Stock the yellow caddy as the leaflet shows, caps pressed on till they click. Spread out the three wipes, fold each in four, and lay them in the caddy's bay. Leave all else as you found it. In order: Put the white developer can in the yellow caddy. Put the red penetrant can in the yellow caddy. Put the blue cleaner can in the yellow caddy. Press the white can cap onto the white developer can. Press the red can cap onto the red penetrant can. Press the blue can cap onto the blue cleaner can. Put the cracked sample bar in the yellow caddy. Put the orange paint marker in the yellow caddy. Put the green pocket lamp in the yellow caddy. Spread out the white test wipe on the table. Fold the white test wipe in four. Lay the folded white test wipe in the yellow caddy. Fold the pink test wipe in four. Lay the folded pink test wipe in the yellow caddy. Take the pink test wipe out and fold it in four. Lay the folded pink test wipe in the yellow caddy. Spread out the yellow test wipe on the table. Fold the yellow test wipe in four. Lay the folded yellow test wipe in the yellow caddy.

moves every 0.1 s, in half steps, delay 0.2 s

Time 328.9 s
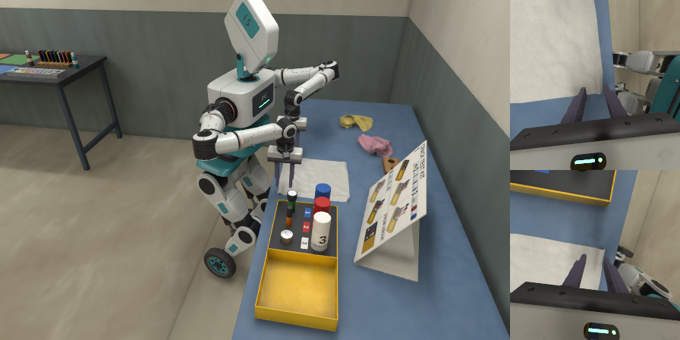C535 R528714535501600505402500517042e460646499 L539714595499600495402500518042e586639659

R565498484497498501500 L563496488
R572500484 L568500486501498498500
R574500485 L571502486
R573502482 L572502484501498498500
R574502481499498497500e559492518 L574500485
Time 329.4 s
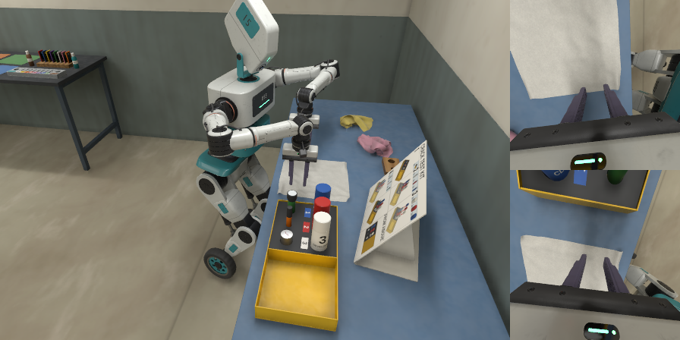C535 R545712531500600505401499517042e477644502 L555712593499600495401500517042e588641664

R576502482 L573500487
R576500484498498499500 L573502487500498500500
R575500483 L571502486
R573502482 L571500486
R570502483 L568500486501498498500
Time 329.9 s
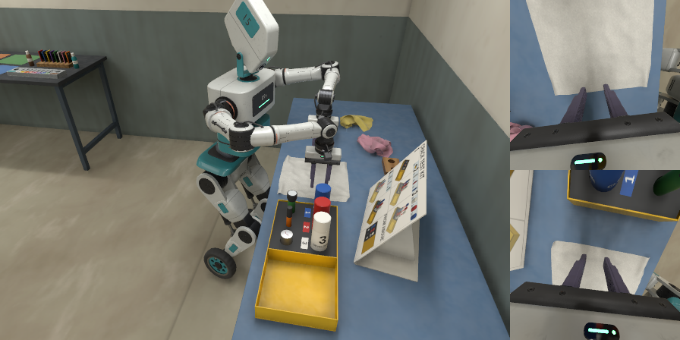C535 R566712527500600505401499515042e494644509 L575712589499600496401499515042e589644665

R565504484497498498500 L561504487
R557506485 L553508489
R543512490 L542512492
R529518494 L529516494
R520520493 L519520495
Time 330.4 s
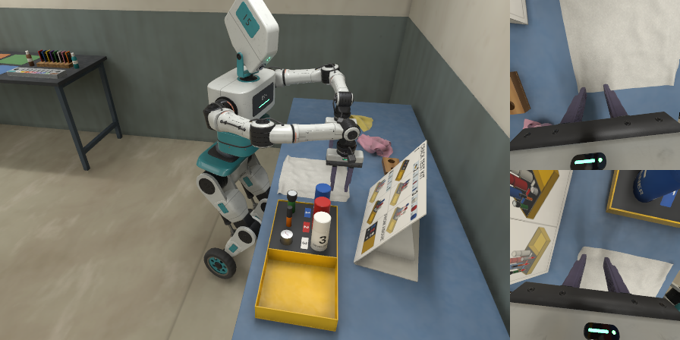C535 R583713523500600504401499514042e509646518 L592713586499600497401499514042e589646663

R516520496 L515520497
R514520496 L513518498
R510516499 L511516497
R505512499 L506512497
R504506498 L504506500
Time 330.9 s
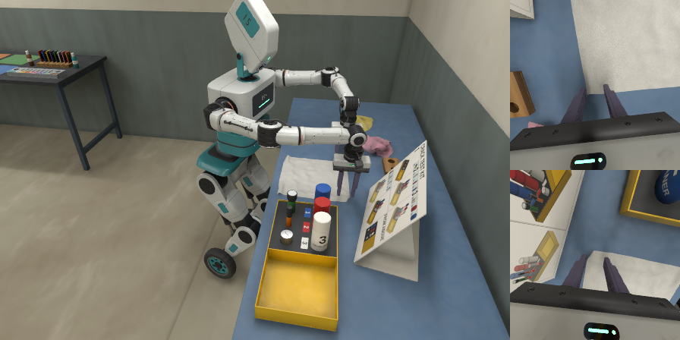C535 R588719522500600503401500514042e513650521 L597718585499600497401500514042e589649661

R503502499 L502502501
hold
hold
hold
R500502500 L501502498
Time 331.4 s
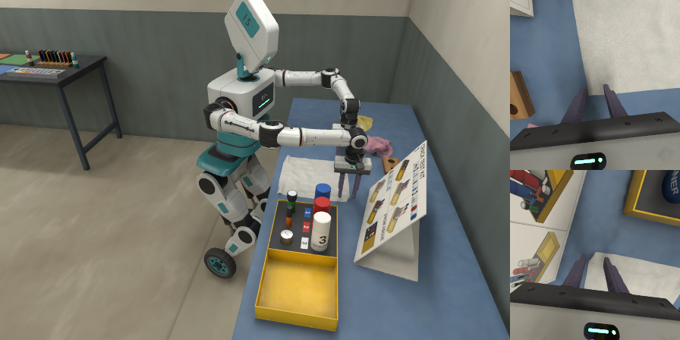C535 R589720522500600503401500514042e513650522 L598720584499600497401500514042e589650661

R500506500 L503506499
R498510499 L502510501
R498512499 L502512501
R500514500 L502514501
R500514500 L502514501
R500510500 L502510501
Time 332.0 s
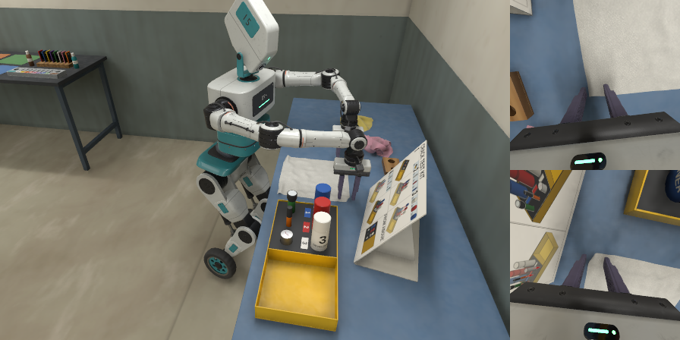C535 R589723522500600503401500514042e513651522 L598722584499600497401500514042e589651661

R498506499 L502506501
hold
hold
R500506500500500500489 L501506498500500500489
hold
hold
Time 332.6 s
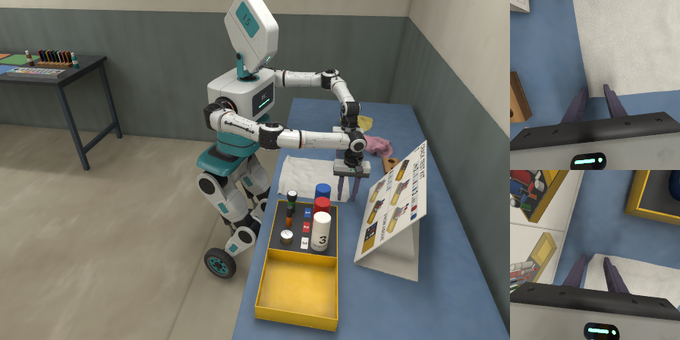C535 R589723522501600503401500514042e513652522 L598723584499600496401500514042e589652661

R500506500
R500506500500500500490 L502506501501500498490
hold
R502506501502500501497 L501506498500500500497
hold
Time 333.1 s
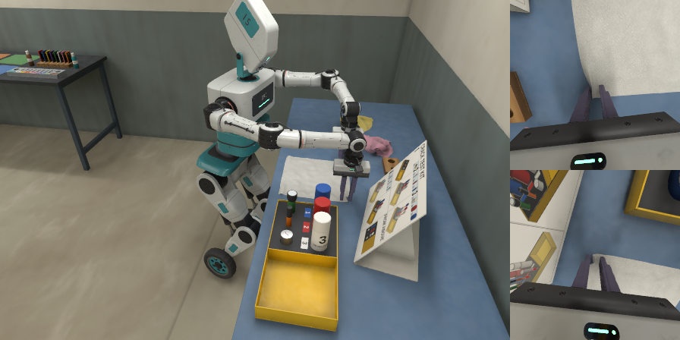C535 R588723522500600503401500514021e513652521 L598723584499600497401500514022e589652661

hold
R500506500
R500506500501500498491 L500506500501500498491
hold
R500506500500500500500 L501506498500500500497
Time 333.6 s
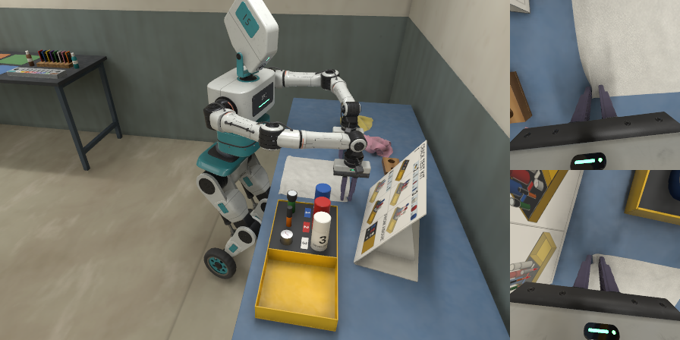C535 R588723522500600503401500514010e513652521 L598723584499600497401500514010e589652661

hold
R500506500500500500495 L500506500
R500506500500500500495
L500506500500502500495
hold
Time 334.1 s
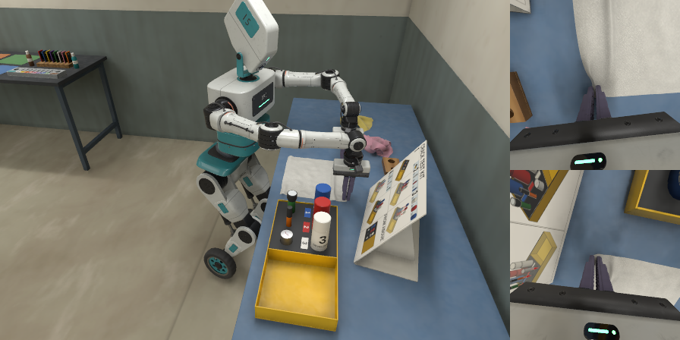C535 R588723522501600503401500515005e513652521 L598723584500600497401500514006e589652661

L500506500500500500500
R500508500502500501490
hold
hold
hold
hold
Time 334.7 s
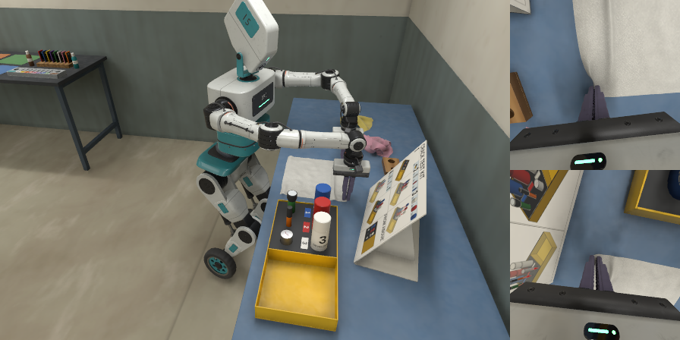C535 R588723522501600503401500515005e513652521 L598723584500600496401500514002e589652661

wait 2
R497510501 L499502502
R496506500 L496498502
R490500501 L493492500
R485492503 L488484500500502500500
R482486503501502503500 L485478503
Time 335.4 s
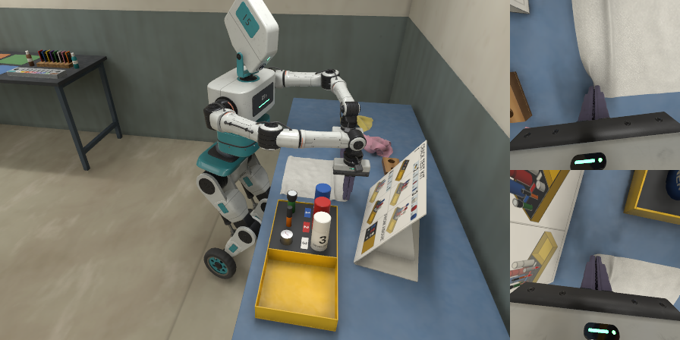C535 R588722522501600503401501515002e512651520 L597723584500600497401500514002e589651661

R482480503 L482476503500502500500
R479474504500502500500 L480474502
R474472505 L475474504e498478503
R471470506 L471472506
R468468507 L468470507502502501500
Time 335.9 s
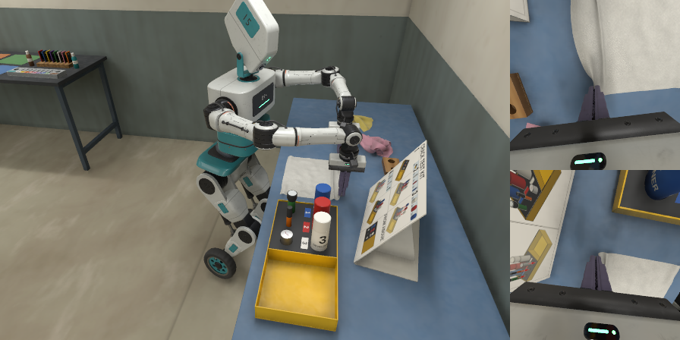C535 R582716523501600503401500516002e507647516 L592716585500600496401500516002e589647663

R465468508e466474483 L468468507
R464468507 L466468506
R464468507500502500500 L465468508
R464468507 L465466508
R464468507 L467468509
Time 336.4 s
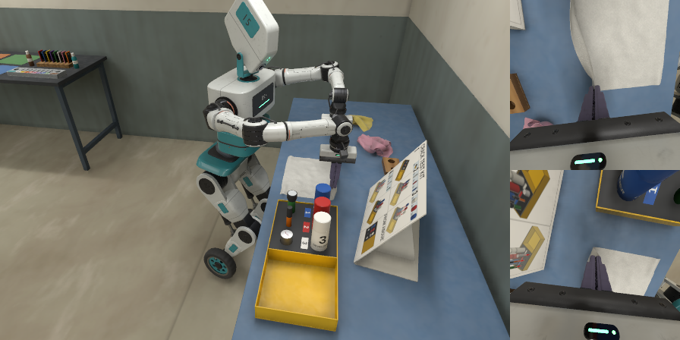C535 R573707525501600503401501517002e498641511 L583707587500600497401500517002e588641664

R465468508 L468470507500502500500
R465470508 L468470507
R466472506 L465472508
R465480508502502501500 L466480506
R465490508 L468490507
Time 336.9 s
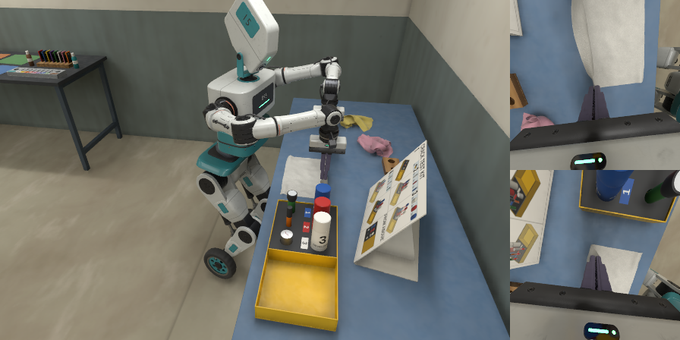C535 R563699527501600503401501517002e489638508 L574699589500600497402500518002e587636665

R464506507 L467506509
R464518507 L468518507
R466524506 L469524505
R468526507 L469526505
R468528507 L470528508
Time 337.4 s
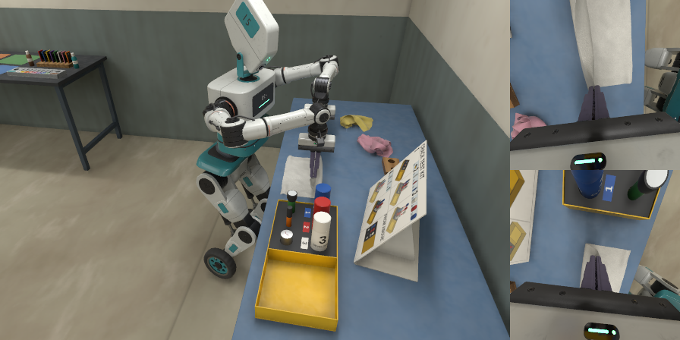C535 R553700529501600503402500518002e481639504 L565701591500600497402500518002e587636665

R466528506 L470528508
R466528506 L468528507
R465526508 L468528507
R465526508 L468528507
R466528506 L468526507
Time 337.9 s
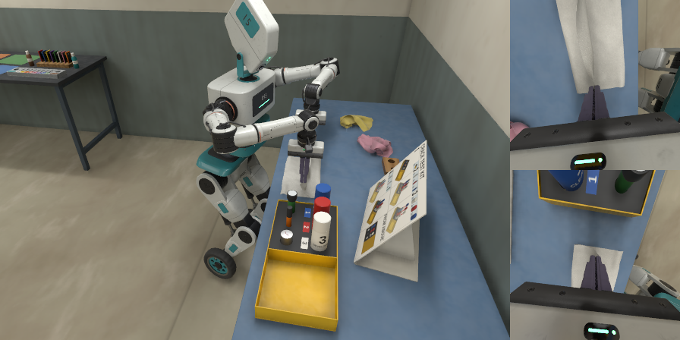C535 R544708530501600503402500518002e473643501 L556708593500600497402500518002e588639663

R469526505e477506496 L472524504
R474522505 L476522505
R479518504 L481520505
R482518503 L484518504e499500495
R485518503 L485518503
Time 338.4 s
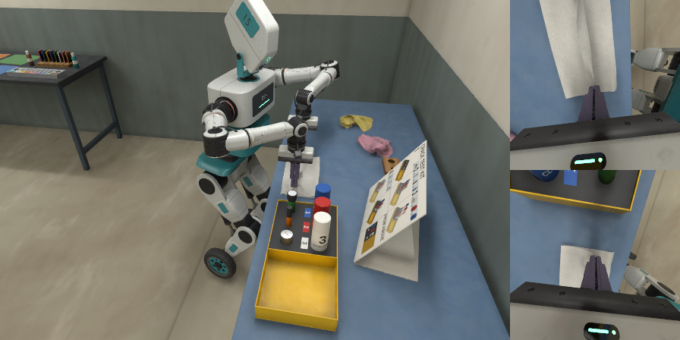C535 R536715532501600503402500518002e467646500 L549715594500600497402500517002e588641661

R485516503 L485516503
R487514502 L486514504
R489512503 L489512503
R492510502 L493510500
R496506500 L496506500
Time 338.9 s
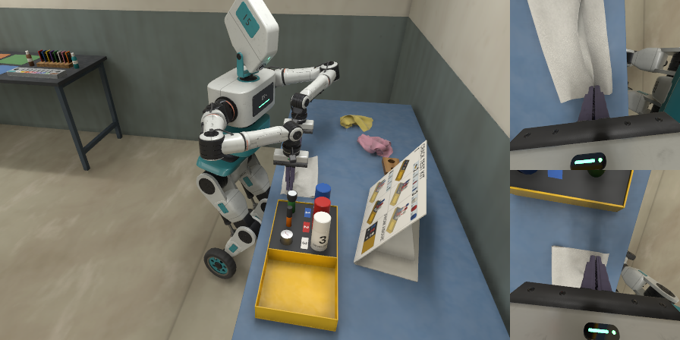C535 R532719533501600503402500518002e463647499 L545719595500600497402500518002e587642659

hold
hold
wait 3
R500502500498500492500 L500500500498500492500
R498502499497500485500 L500502500496500484500
R496502500497500477500 L497502501495500476500
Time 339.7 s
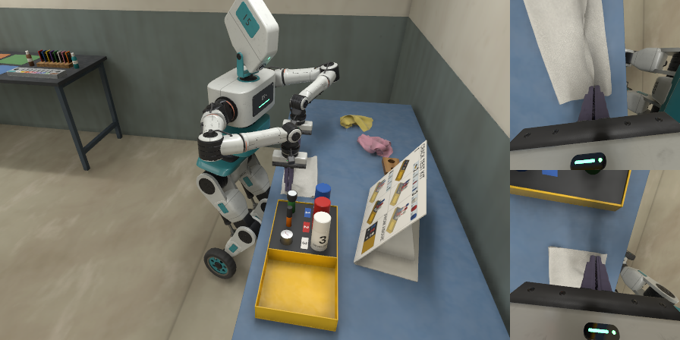C535 R532720533501600503402501518002e462648499 L545720595500600497402501517002e587642658

R497502501496500472500 L497502501495500474500
R497502501494500471500 L496502502496500472500
R498502499494500471500 L498502503497500470500
R498502499497500477500 L499502502497500477500
R497500501499500486500 L500500500496500486500
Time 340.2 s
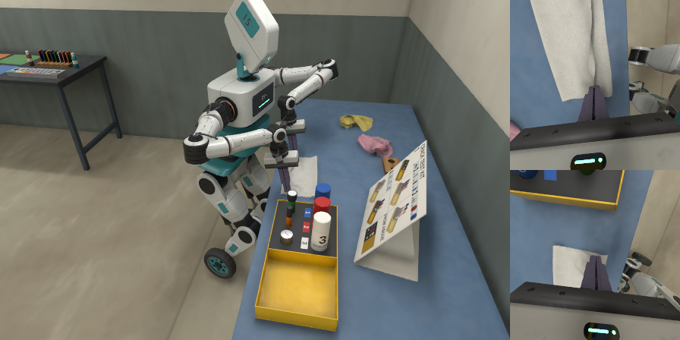C535 R531720532525597498405525517002e445653500 L544720596524597492405525517002e581635648

L500500500499500495500
hold
hold
R500500500498500499522 L500500500500500500522
hold
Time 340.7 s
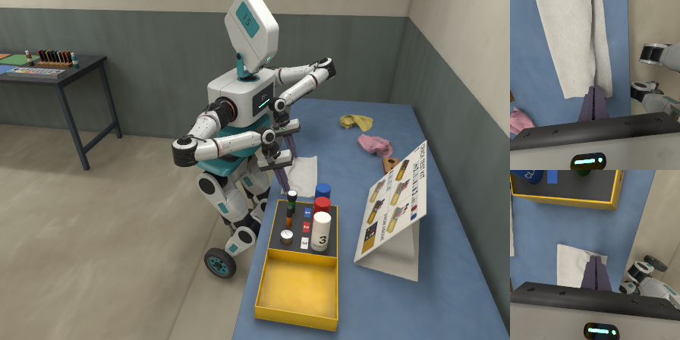C535 R531720533534594498407534517002e441654500 L544720595533594490407534516002e579634645

R500500500
hold
hold
hold
hold
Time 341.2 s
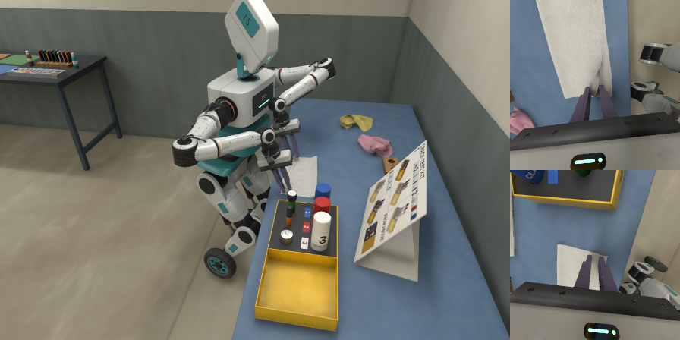C535 R531720532534594497408534517024e441654500 L544720595533594490407534516024e579634645

hold
R496500500501500503500 L495500501501500503500
R490502501501500505500 L489502503501500505500
R485502503501500510500 L484502504502500508500
R479502504504500514500 L477502503502500513500
R476502505504500514500 L475502504503500515500
R476502505503500515500 L475502504503500515500
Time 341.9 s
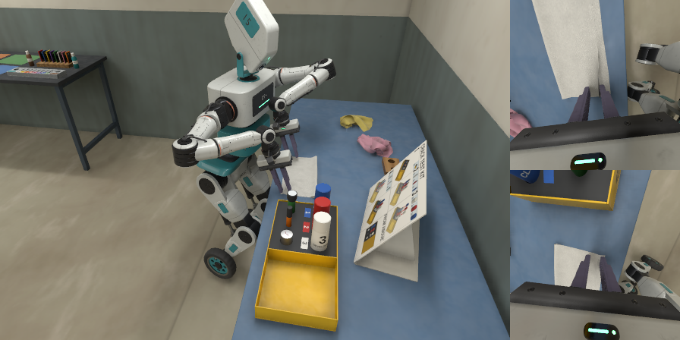C535 R528721533529596498406529517024e442654500 L541721596528596492406529517024e580635646

R476500505503500515500 L474500505503500515500
R479496504503500515500 L474496505503500515500
R479492504503500515500 L475490504503500515500
R482488503503500515500 L477486503503500515500
R493478500502500513500 L487480502502500513500
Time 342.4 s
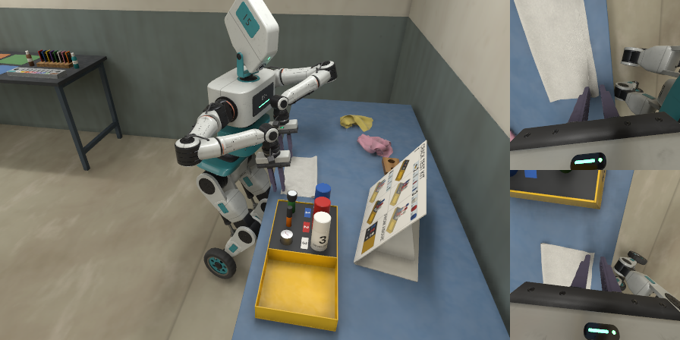C535 R522720534515599501403515518024e445652500 L534720597514599494403515517024e582638648

R504470500503500511500e529480498 L499474502503500511500
R512468500501500510500e533474499 L510468499502500508500
R515466497500500507500 L517464498501500505500
R518464497501500505500 L518462497501500505500
R516464496501500505500 L516466496501500505500
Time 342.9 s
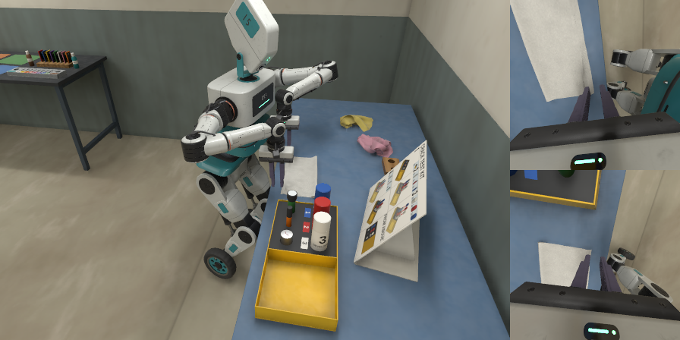C535 R522713534504600503402504518024e452647499 L533713598503600496402504518024e584638654

R513474498 L513476498501500505500
R508486498501500503500 L508484498
hold
hold
R500500500
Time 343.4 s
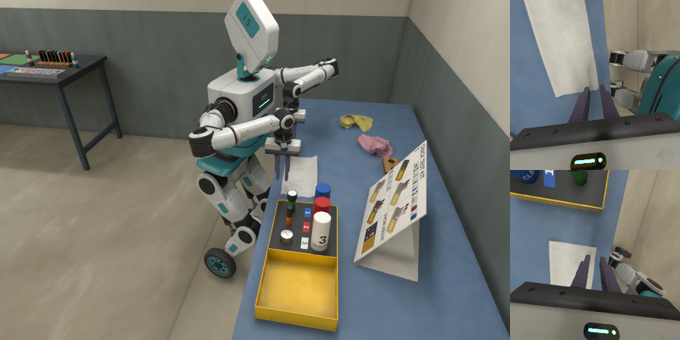C535 R525706533500600504402500518024e457645500 L537706597499600496402500517024e585637657

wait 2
R503500502 L502500501 B500500499
B500500497
R503500502500498500500 L502500504 B500500495
R506500501 L502500504500498500500e498492503 B500500493
R508500502500498500500 L502500504 B500500491
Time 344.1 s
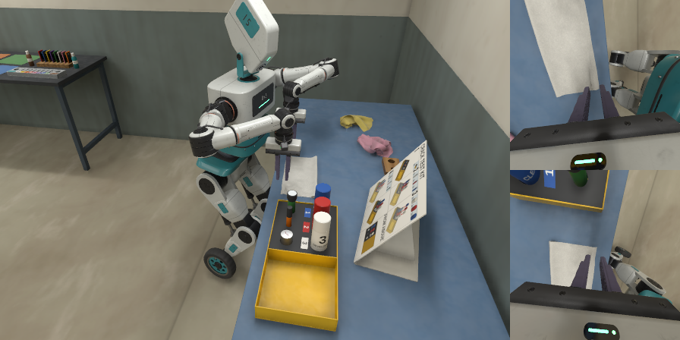C535 R525706533500600504402500518024e456645500 L537706597499600497402500518024e585637657

R509500505500498500500 L503500506500498500500 B500500488
R512500507500496500500 L505500507500496500500 B500500486
R514500508500496500500 L507500508500496500500 B500500485
R518500508500494500500 L507500511500494500500 B500500484
R520500509500494500500 L506500513500494500500 B500500482
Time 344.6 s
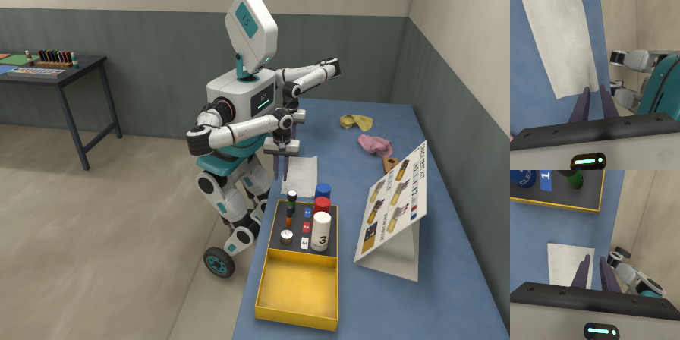C535 R523706533500600504402500520024e454644501 L536706596499600496402500520024e587636654

R522500510500494500500 L508500514500494500500 B500500480
R523500511500494500500 L510500515500494500500 B500500479
R528500512498492499500 L510500515500492500500 B500500479
R530500513498492499500 L512500516500492500500 B500500478
R529500514500492500500 L511500518500492500500 B500500477
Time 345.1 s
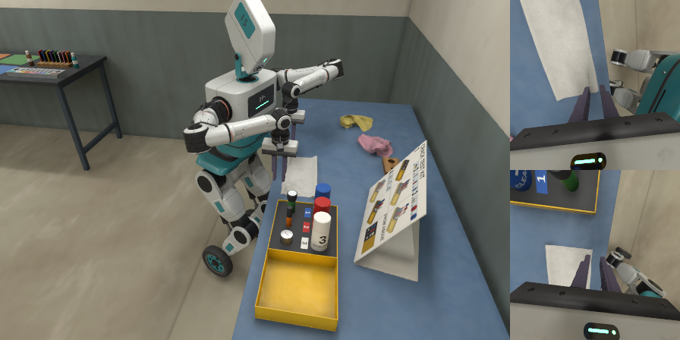C535 R522706532500600503402500521024e452642503 L535706595499600496402500521024e590636650

R530500515500492500500 L512500519501492498500 B500500477
R531500514501490498500 L512500519501492498500 B500500477
R533500515501490498500e532488505 L512500519502490501500 B500500476
R533500515500492500500 L512500519502490501500 B500500476
R531500514500492500500 L512500519500492500500 B500500477
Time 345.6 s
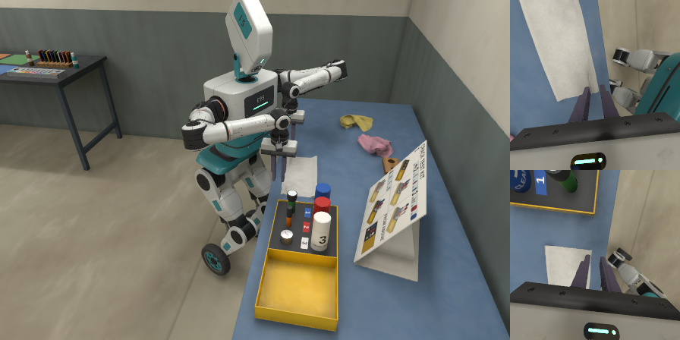C535 R521706532501600503402500521024e449640506 L535706594499600497402500522024e593635645

R530500515500490500500 L512500519500492500500 B500500478
R532500516500490500500 L512500519500490500500 B500500479
R533500515500492500500 L512500519500490500500 B500500480
R530500513501492498500 L511500518500492500500 B500500481
R528500512501492498500 L512500516500492500500 B500500483
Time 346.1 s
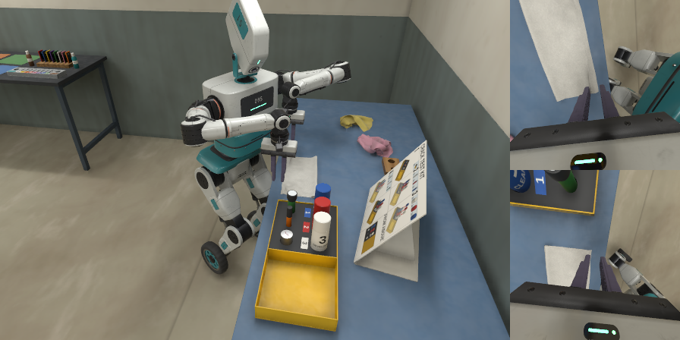C535 R521706532500600503402499521024e449639509 L535706595499600496402500521024e596636641

R527500513500492500500 L510500515500492500500 B500500484
R525500512500494500500 L510500515500494500500 B500500485
R522500510498494499500 L509500512500494500500 B500500487
R520500509498494499500 L507500511500494500500 B500500490
R518500508500496500500 L507500511502496501500 B500500492
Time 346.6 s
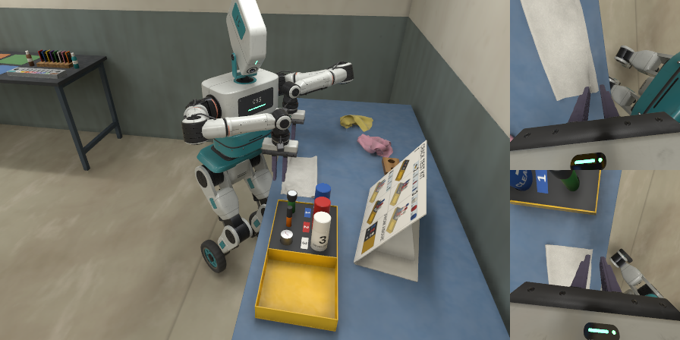C535 R522706532500600503402500521024e449639512 L536706595499600496402500520024e599636639

R515500506500496500500 L507500508503496499500 B500500493
R511500504 L505500507501496498500 B500500495
R510500503500498500500 L503500506
R509500505500498500500 L502500504500498500500
R507500504500498500500 L502500504
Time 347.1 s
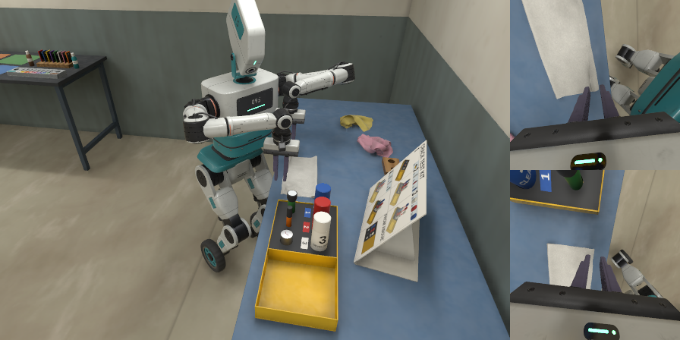C535 R524706533500600503402500519024e451639513 L536706596500600497402500519024e600636639

hold
hold
R500500500
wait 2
R499500502500494500500 L503500499500494500500
R501500503498488499503 L507500500502488501503
R501500505498480499500 L514502499502482501500
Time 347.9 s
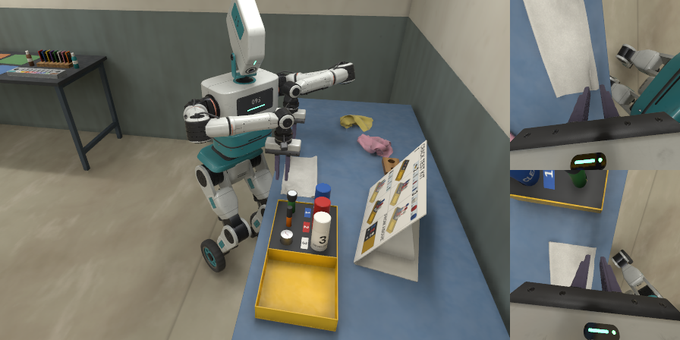C535 R525706533500600503402500518024e452639513 L537706597500600497402500518024e600636639

R503500506498472499504 L519502499503474502504
R502500508497468498500 L519502499503470502500
R501500510497466498500 L519502499503468502506
R501500510497466498500 L522502499503466502500
R502500508497466498503 L524502498503466502500
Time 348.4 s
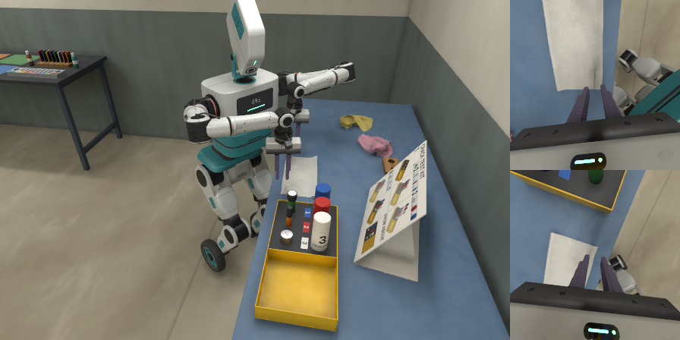C535 R525706535501600501400501497028e452639513 L540707596499600499400499499028e601637642

R502500508497464498500 L522502499503466502500
R502500508497464498500 L522502499503466502504
R502500508497466498500 L522502499502466501500
R504500509497466498503 L523502497502466501500
R503500511497464498500 L523500497503468502500
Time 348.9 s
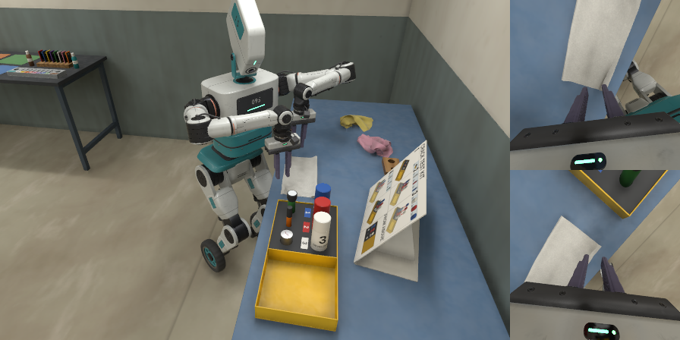C535 R526706537503600498408502461031e453640513 L547707596496600502407497463034e603638648

R501500510497464498500e497494501 L522502499503468502503
R501500510497466498500 L520502498503468502500
R502498508497466498503 L521500496503466502500e503498515
R502500508497466498500 L523502497503466502500e502496517
R502500508497466498500 L522502499503466502504
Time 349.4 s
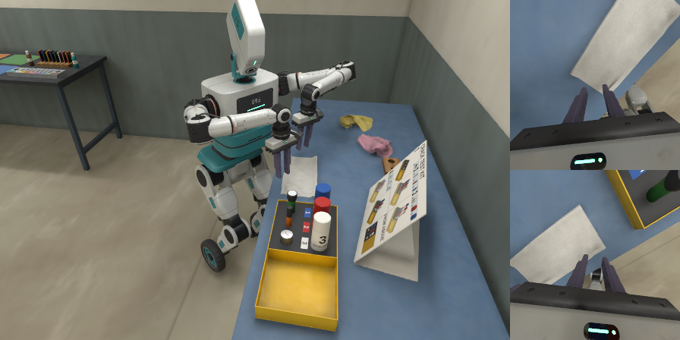C535 R526706540506600496426502433037e453640513 L553708595493600503423497436037e604639653

R504500509497466498500 L522502499503466502500
R504500509497466498503 L523502497503466502500
R502500513497466498500 L523502497503466502500
R503500515498466499500 L522502499503468502503
R506502525499472497500 L522502499502468501500
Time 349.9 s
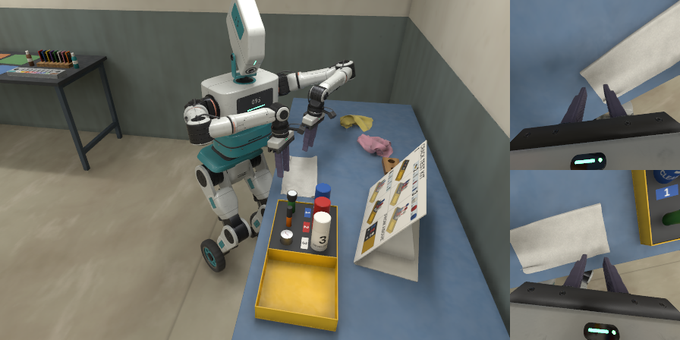C535 R527706543510599496452501412040e453641513 L559708595489599503449497414041e605640657

R511502537499480497500 L520502498502468501500
R515502550498488499500 L518500497503470502500
R515502557498492499503 L515500497503474502500
R518502561500494500500 L513502498502482501500
R518502564500496500500 L507502500500490500503
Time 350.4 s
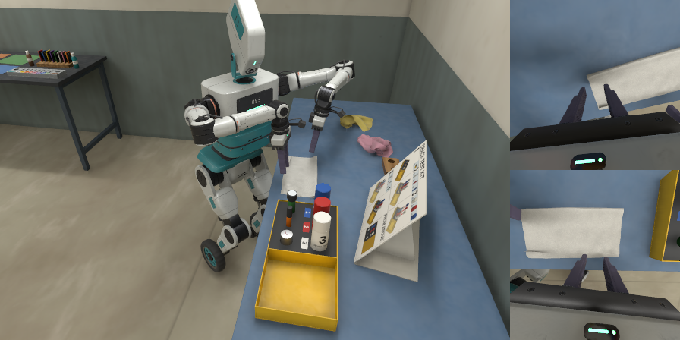C535 R530706553512599496471500404040e460641515 L564708594487599503476499403044e605641661

R518504564500496500500e548490521
R517504563501496498500e544488523
R518504564501496498500
R518504564500494500500
R518502564500494500503
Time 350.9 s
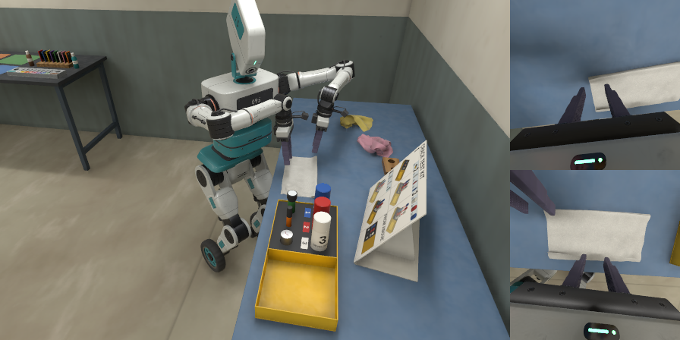C535 R535707570513599496475500403043e473638521 L566709594486599502483500401047e605641661

R517502563501496498500
R519502562501496498500
R519502562501494498500
R517502558
R513502549501496498500
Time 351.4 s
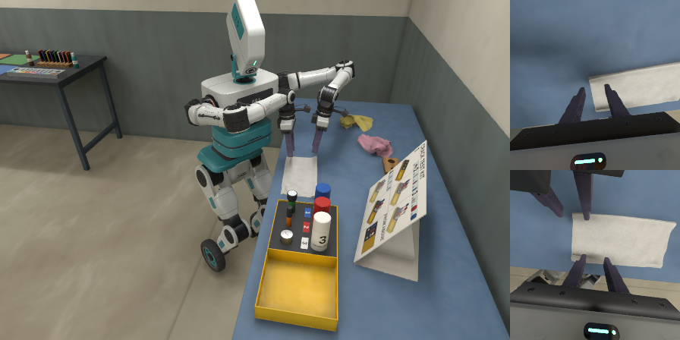C535 R540708588513599497480499402046e487637531 L566709594486599502483500401047e605641661

R510502534
R507502520
R502506508 L500504500
R501512503 L500510500
R500518500 L500518500
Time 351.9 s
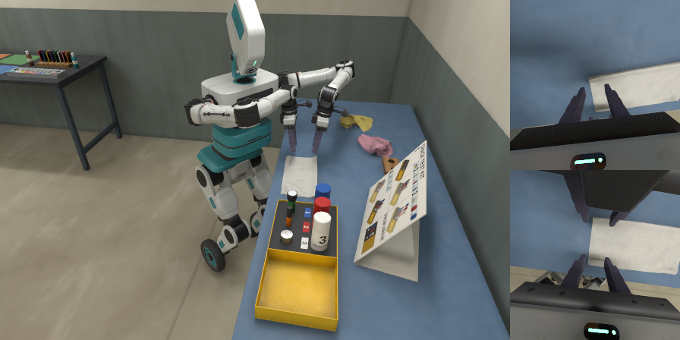C535 R542709598514599497482500402046e492637536 L566709594486599502483500401047e605641661

R498522499 L500522500
R498524499 L500524500e500504496
R500524500 L500524500e500502496
R499522502 L500524500
R500522500 L499522502
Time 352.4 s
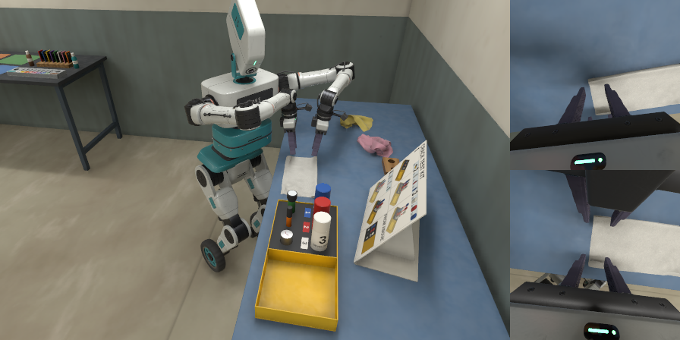C535 R542714598514599498482500402046e493640536 L566714594486599502483500401047e606643661

R500516500 L500516500
R500510500 L501510498
hold
L500500500
hold
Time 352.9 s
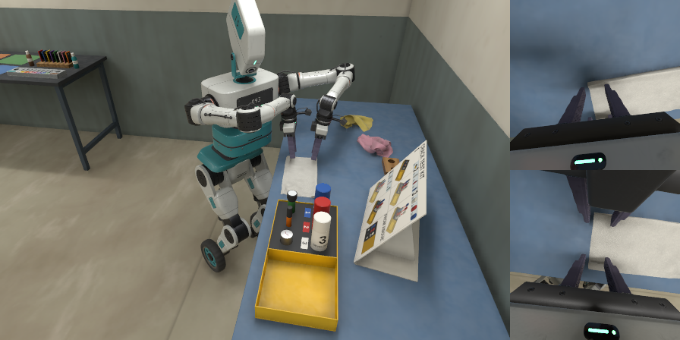C535 R542719598514599498483500402046e494642536 L566719594486599502483500401047e606644660

hold
R503502499 L500502500
R503506499 L500506500
R503510499 L500510500
R505510499 L500512500
R505512499 L500512500
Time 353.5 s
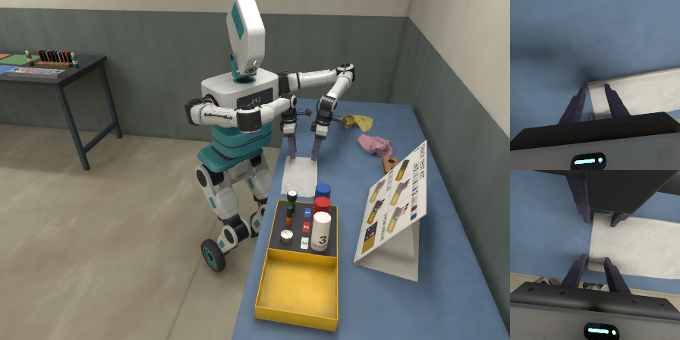C535 R543720598514599498483500402046e494643536 L566719594486599502483500401047e606645660

R504512500 L499512502
R504512500 L497512501
R505512499 L500512500
R504508500 L500508500
R503506499 L500506500
